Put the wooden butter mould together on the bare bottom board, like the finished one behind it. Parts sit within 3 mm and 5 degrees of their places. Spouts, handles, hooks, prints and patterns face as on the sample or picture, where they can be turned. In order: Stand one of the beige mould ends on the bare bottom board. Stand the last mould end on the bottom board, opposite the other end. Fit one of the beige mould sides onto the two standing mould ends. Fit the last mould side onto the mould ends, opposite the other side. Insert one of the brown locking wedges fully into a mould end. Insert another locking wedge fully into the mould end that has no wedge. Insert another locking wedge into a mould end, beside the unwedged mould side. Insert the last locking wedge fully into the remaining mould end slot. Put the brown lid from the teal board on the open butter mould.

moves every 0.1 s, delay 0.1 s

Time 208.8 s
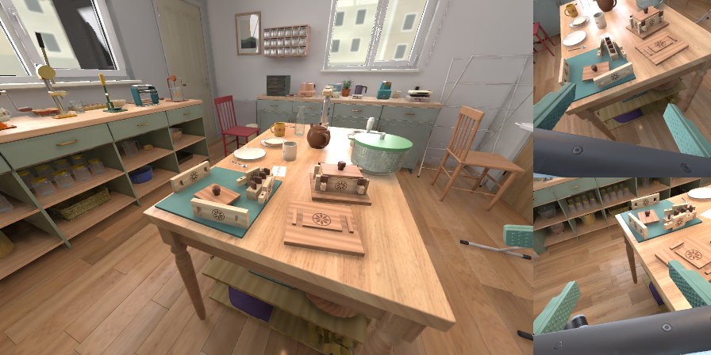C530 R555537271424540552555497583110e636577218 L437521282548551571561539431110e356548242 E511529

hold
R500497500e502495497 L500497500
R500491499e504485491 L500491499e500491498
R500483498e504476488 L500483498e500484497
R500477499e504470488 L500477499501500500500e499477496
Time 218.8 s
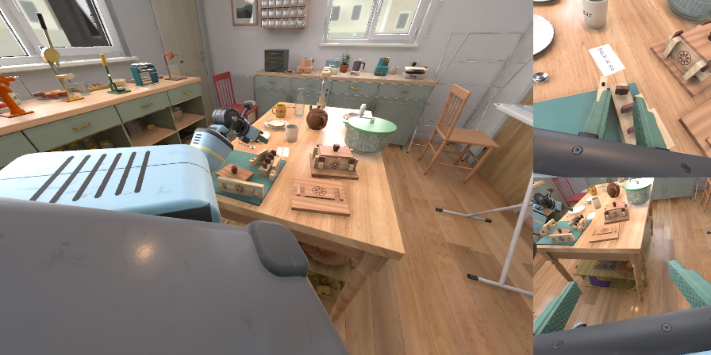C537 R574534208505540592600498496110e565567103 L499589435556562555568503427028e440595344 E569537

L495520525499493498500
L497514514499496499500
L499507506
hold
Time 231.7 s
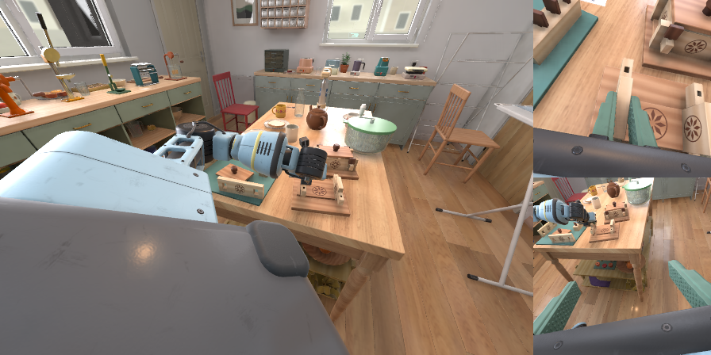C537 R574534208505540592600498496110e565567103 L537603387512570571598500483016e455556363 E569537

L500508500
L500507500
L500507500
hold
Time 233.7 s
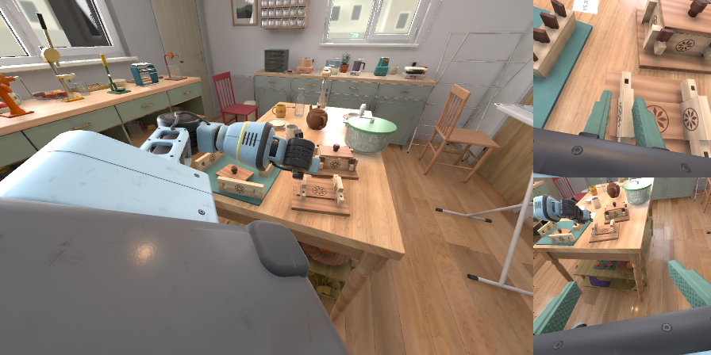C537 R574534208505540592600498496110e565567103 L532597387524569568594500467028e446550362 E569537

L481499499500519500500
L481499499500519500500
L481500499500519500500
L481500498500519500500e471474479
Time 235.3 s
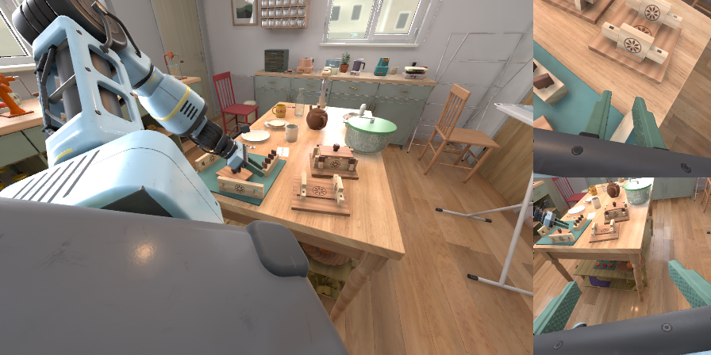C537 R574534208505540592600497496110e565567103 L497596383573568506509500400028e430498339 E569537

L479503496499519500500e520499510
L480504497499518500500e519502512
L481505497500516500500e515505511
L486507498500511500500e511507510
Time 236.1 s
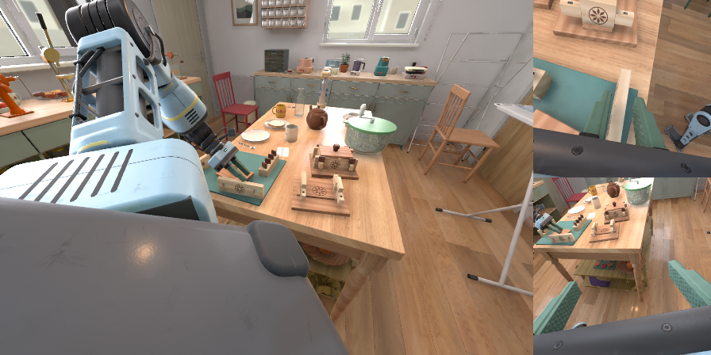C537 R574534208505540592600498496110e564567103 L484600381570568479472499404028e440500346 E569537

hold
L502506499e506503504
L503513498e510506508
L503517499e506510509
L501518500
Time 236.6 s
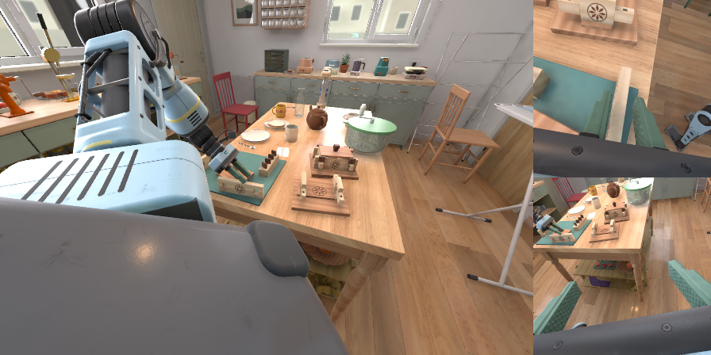C537 R574535208505540592600498496110e565567103 L485602380570568479472499404028e443502348 E569537

L500517500
L500513500
L500507500
hold
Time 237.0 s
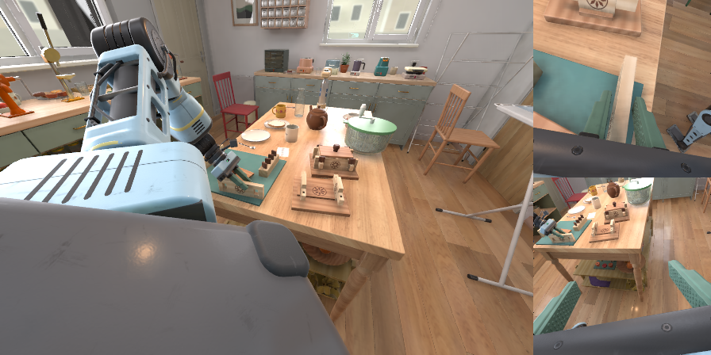C537 R574535208505540592600498496110e565567103 L485610380570568479472499404028e442507351 E569537

hold
L500500500500500500473
hold
hold
hold
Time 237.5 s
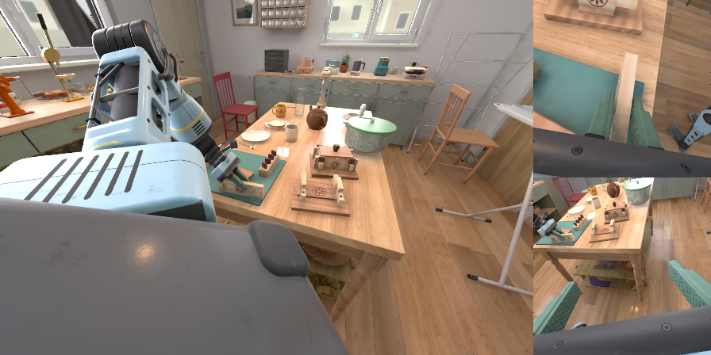C537 R574535208505540592600498496110e564567103 L485610380570568479472499404016e442507351 E569537

hold
hold
L500491500
L500481500
L500470500
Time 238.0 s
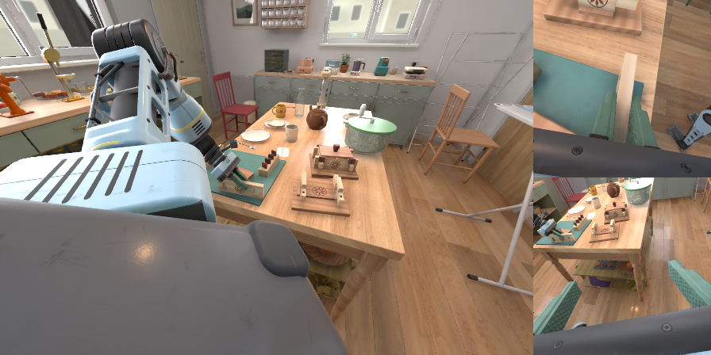C537 R574535208505540592600498496110e565567103 L485609380570568479472499404016e443506351 E569537

L502464500
L512464504
L525470508500499500500
L539481513500498500500e513494498
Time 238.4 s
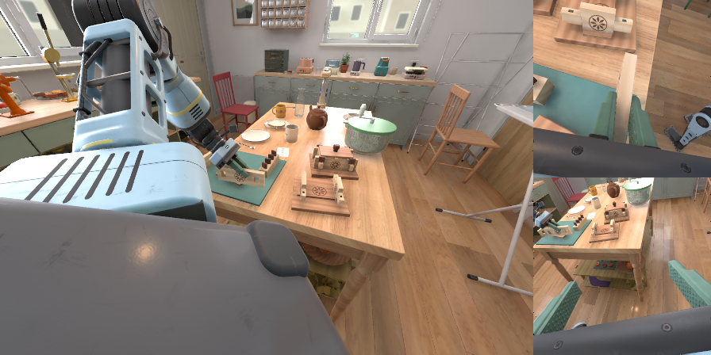C537 R574535208505540592600497496110e565567103 L487595381570568479472499404016e446496345 E569537

L549491515500498500500e515502505
L552496516500498499500
L553498517500497499500
L552499517500497500500
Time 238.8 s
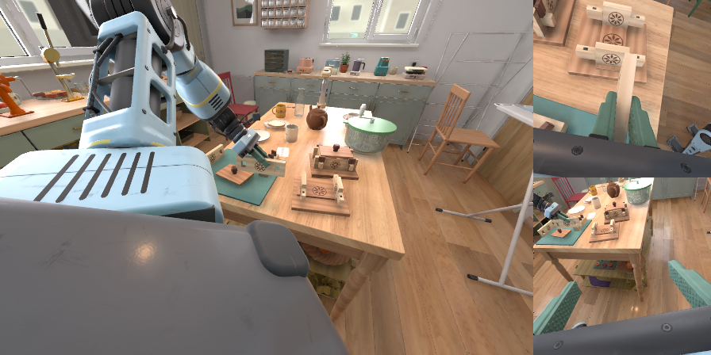C537 R574534208505540592600498496110e565567103 L507589387570568480474499403016e453496346 E569537

L552499516501497500500
L553500516501497500500
L552501517501497500500
L552503517500497499500
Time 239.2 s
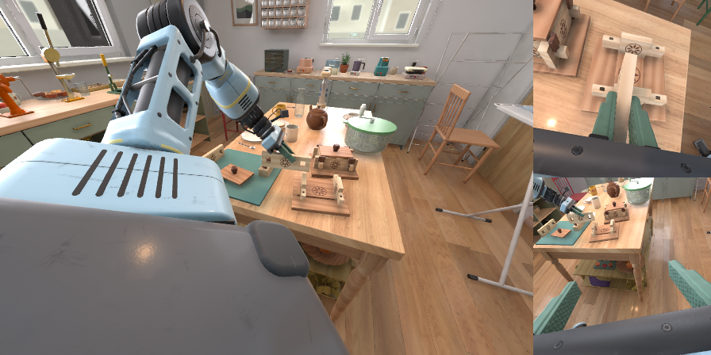C537 R574535208505540592600497496110e565567103 L530589394571569483478499402016e466501351 E569537

L551506517
L548512516501498500500
L543518514501498500500
L533526511501498500500
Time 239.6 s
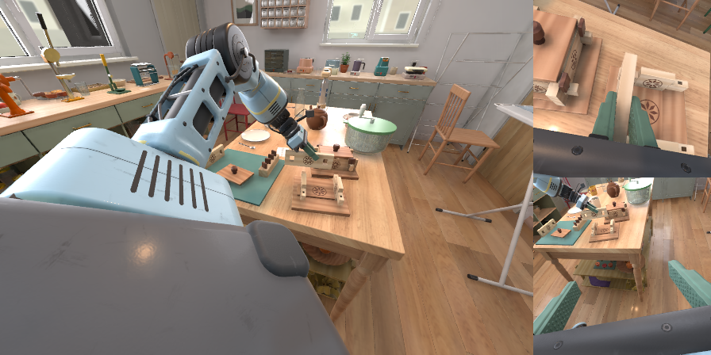C537 R574535208505540592600497496110e565567103 L552592401571568485481499402016e482510354 E569537

L523532508
L512528505
L504520503
L500510501500499500500
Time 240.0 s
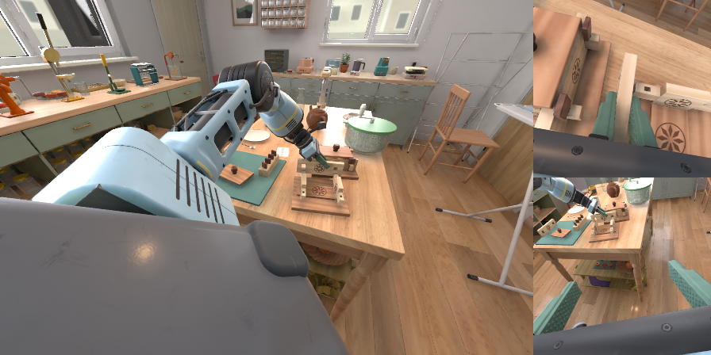C537 R574535208505540592600498496110e564567103 L563604405572569487482499402016e492523356 E569537

hold
L499500500
hold
L499501500
L499504497
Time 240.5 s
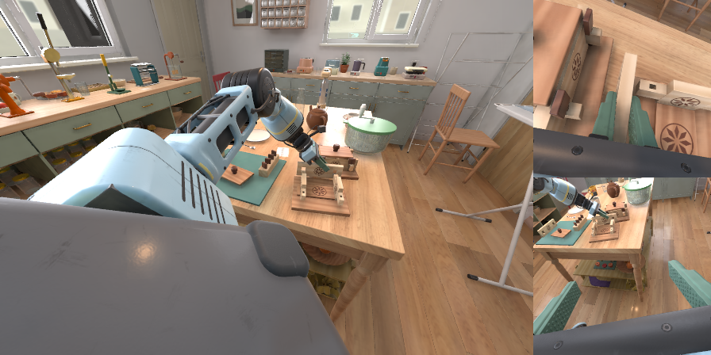C537 R574535208505540592600498496110e564567103 L564607405572569487483499401016e493525357 E569537

L500506493e496500502
L500505492
L499503493
L499500493
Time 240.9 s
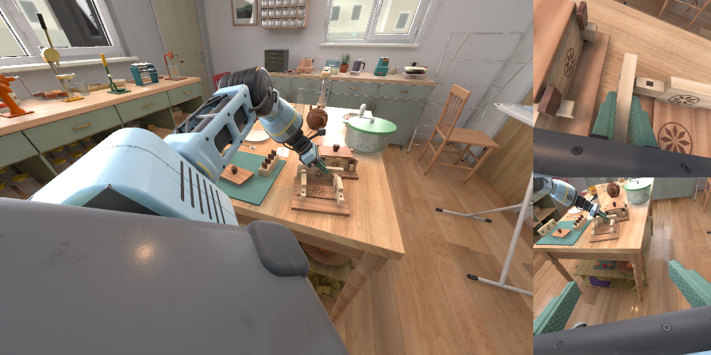C537 R574535208505540592600498496110e564567103 L563609403572569487483499401016e491525357 E569537

L499500493
hold
hold
hold
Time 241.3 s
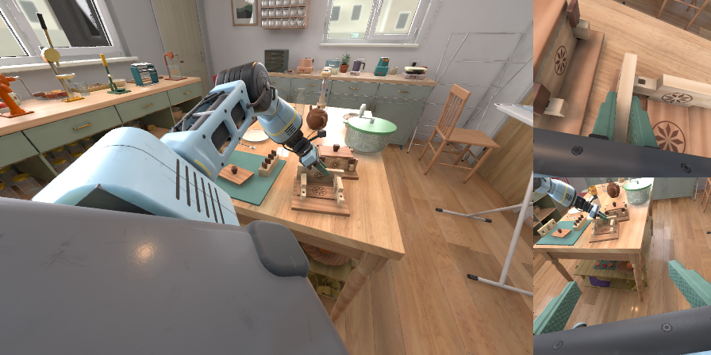C537 R574535208505540592600498496110e565567103 L563609400572569487483499401016e490523357 E569537

L499500495
L498500490
L498500488
L498500488
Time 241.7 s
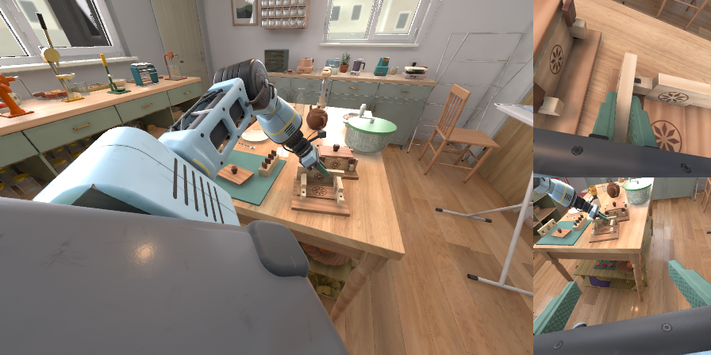C537 R574535208505540592600498496110e565567103 L563609398572569487483499401016e489521357 E569537

L498500490
L498500492
L498500493
L499500494
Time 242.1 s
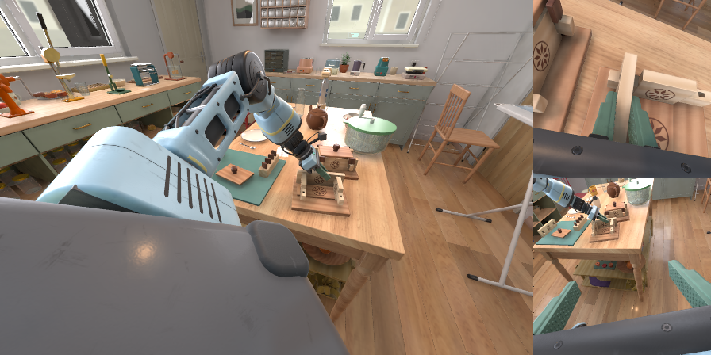C537 R574535208505540592600498496110e565567103 L562609393572569487483499401016e487518357 E569537

hold
L500500498
hold
hold
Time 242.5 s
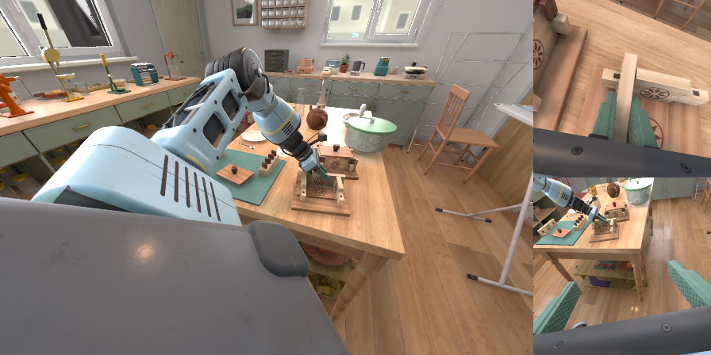C537 R574535208505540592600498496110e565567103 L562609392572569487483499401016e486517356 E569537

L500501500500500500512
hold
hold
hold
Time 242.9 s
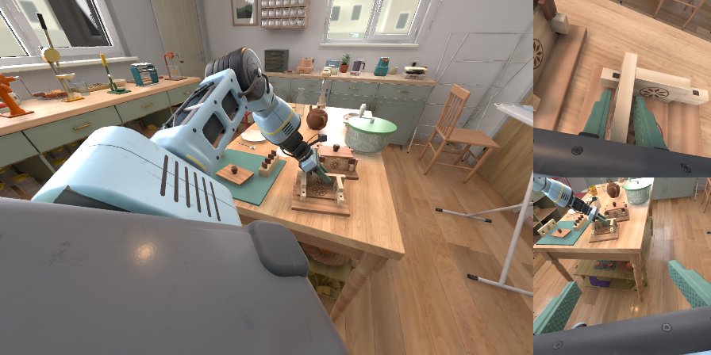C537 R574535208505540592600498496110e564567103 L562609392572569487483499401028e486518356 E569537

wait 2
L500490501
L499480501
L491473503500497500500
L480472508500494500500
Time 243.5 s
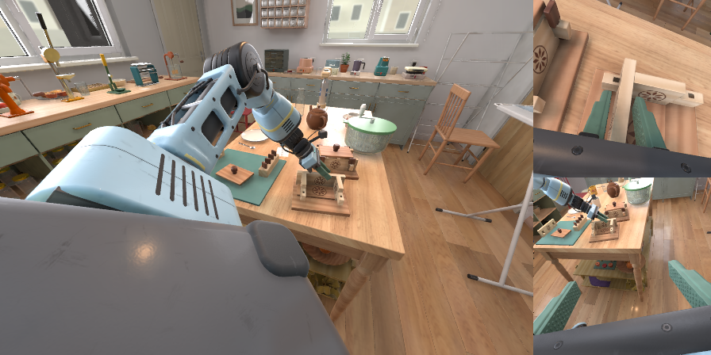C537 R574534208505540592600498496110e564567103 L561605392572568487483499401028e486514355 E569537

L466480516500490499500
L455491521500486499500
L449497523499484499500
L449499523500484499500e460495499
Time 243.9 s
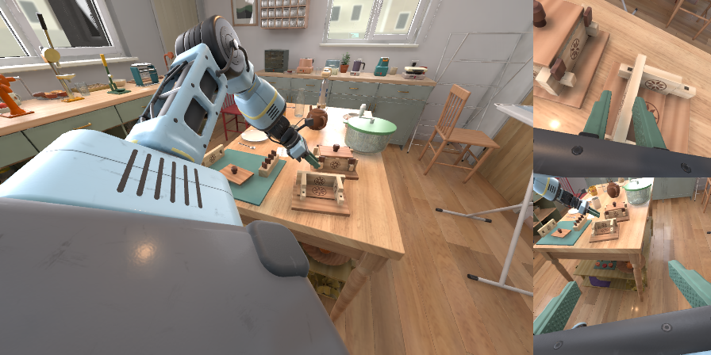C537 R574535208505540592600498496110e564567103 L548596398573568499499500400028e474506354 E569537

L449500523500484500500e462497498
L448500523500484500500e466497496
L448500523500484499500
L448501523500484499500
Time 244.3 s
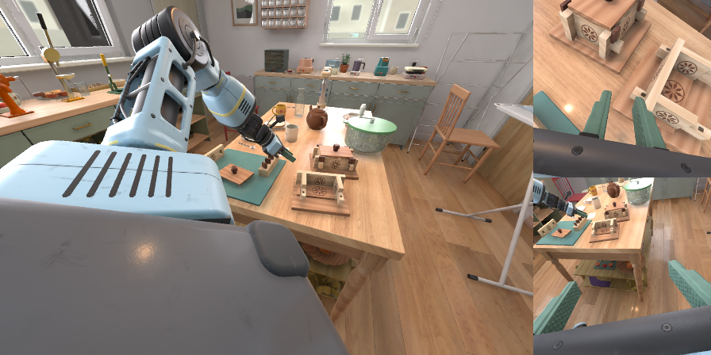C537 R574534208505540592600498496110e565567103 L525596408572567517523499403028e457504352 E569537

L448501523500484500500
L449500523501484500500
L448499523501484500500
L447500523500484499500
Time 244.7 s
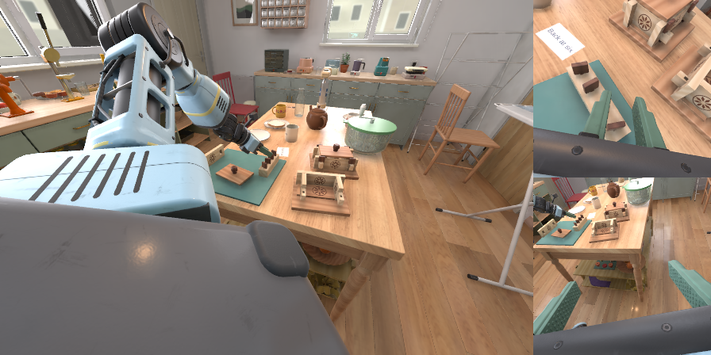C537 R574534208505540592600498496110e565567103 L502596419567566534546499411028e446503350 E569537

L448500523501484499500
L448501523501484500500
L447500523500484500500
L447500523500484500500e488505499
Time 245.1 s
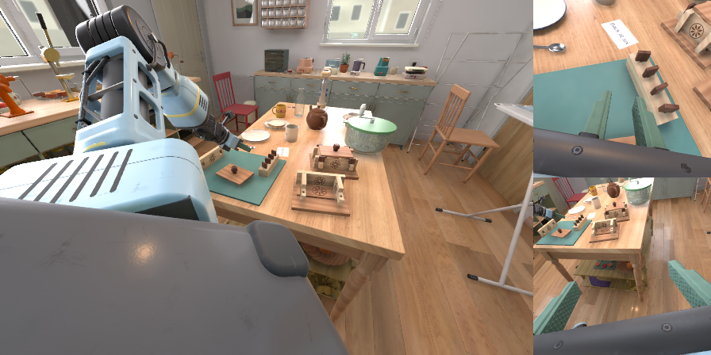C537 R574534208505540592600498496110e565567103 L478596429557565550566500425028e440504348 E569537

L448501522501484499500e488508500
L447502522501484499500e492509502
L451504520501485500500e494510503
L457505518501487500500e495511503
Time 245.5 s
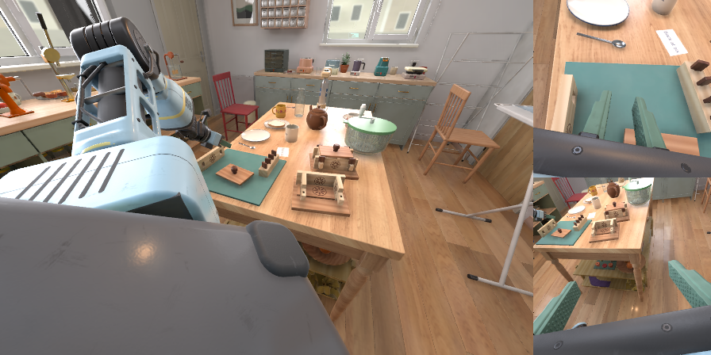C537 R574534208505540592600498496110e565567103 L455596438544564563582499443028e436507349 E569537

L469508513500490500500e496512504
L481507508500494501500
L491505503
hold
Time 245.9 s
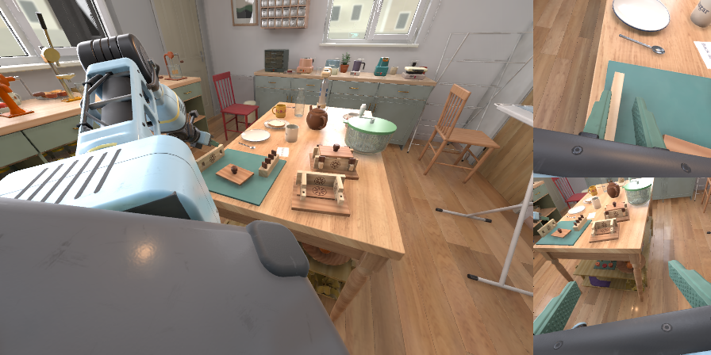C537 R574534208505540592600498496110e565567103 L441599444534564569590499456028e434512350 E569537

hold
hold
L500506502
L500513503501500499500
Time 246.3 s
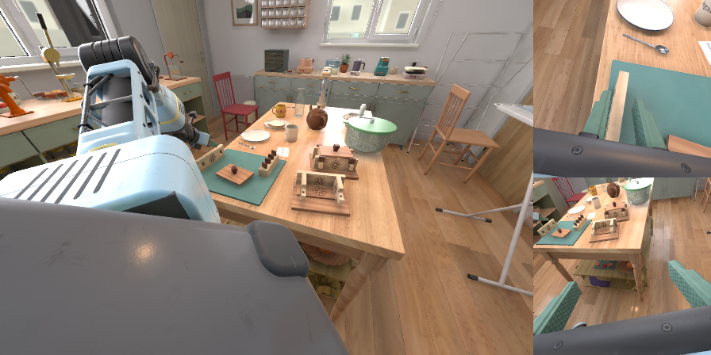C537 R574534208505540592600498496110e565567103 L440600445533564569590500456028e434512351 E569537

L500518502
L500518500
L500516500
L500513500
